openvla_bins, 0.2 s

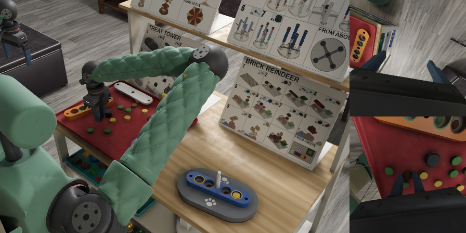R -306 0 1535, -1 80 61, 49 -52 69, 25. L -647 -240 1559, -1 80 61, -86 -32 40, 110. Camera 989, 1 -79 -61

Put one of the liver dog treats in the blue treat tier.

156 135 105 128 128 128 43 128 128 128 128 128 128 255
